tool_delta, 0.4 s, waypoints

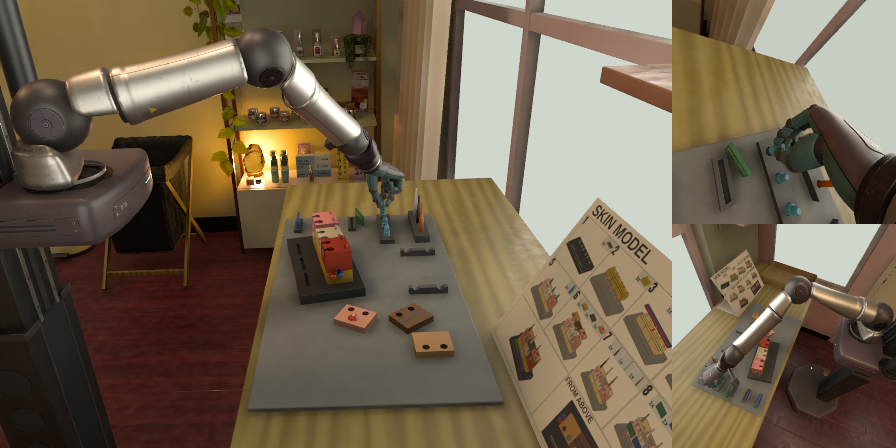R 99 546 1259, 3 100 4, 70 -5 71, 2, tips 16 38 124, 24 52 124, 7 57 125, -10 40 60, -21 40 54. Base. Camera 615, -2 43 90, 100 4 0

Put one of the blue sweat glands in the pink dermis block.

R530457436500501489498t501511496i499495498m499492496r500501497l500501497 B500500500
